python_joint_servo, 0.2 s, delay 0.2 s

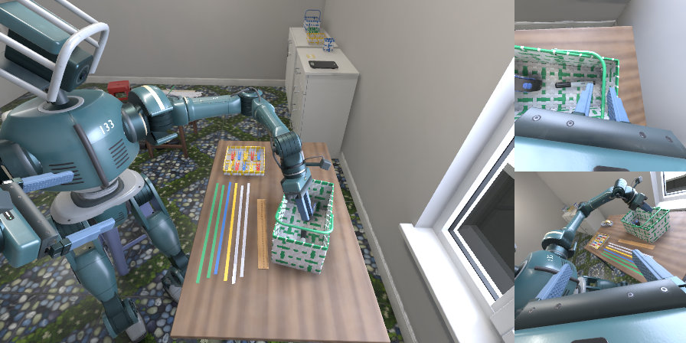R joints 65 31 -25 102 -56 89 -7, 383 -68 440, -27 89 -36, 92 13 -38, 110. L joints 85 71 -84 98 -104 66 53, 544 389 196, 47 -3 -88, 34 -91 21, 27. Torso joints 344. Camera 821 -81 770, -56 54 -63, 69 72 1
right.servo_j([1.131, 0.546, -0.430, 1.788, -0.984, 1.552, -0.126])
right.gripper.move(0.110)
left.servo_j([1.485, 1.237, -1.464, 1.718, -1.807, 1.153, 0.929])
left.gripper.move(0.027)
torso.move(0.344)

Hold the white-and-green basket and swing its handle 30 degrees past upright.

left.servo_j([1.493, 1.193, -1.454, 1.723, -1.866, 1.208, 1.161])
